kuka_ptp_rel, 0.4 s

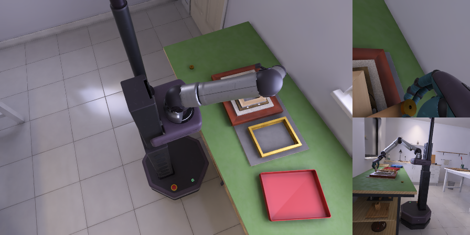R joints 27 64 41 86 -41 13 -13, 651 77 917, 0 -1 -100, 81 59 -1, 21, tips 13 28 124, 24 64 125, 5 64 125, -10 43 56, -22 41 51. Torso joints 782. Base. Camera -83 -459 1989, 12 43 -90, 94 -35 -4

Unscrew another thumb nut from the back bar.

PTP_REL {A1 4.65, A2 15.70, A3 19.90, A4 -14.90, A5 0.64, A6 29.76, A7 -40.39}
GRIP(6.7)
SET_thumb({thumb_x 1.6, thumb_y -0.1, thumb_z 0.7})
SET_middle({middle_x 0.9, middle_y -1.4, middle_z -0.3})
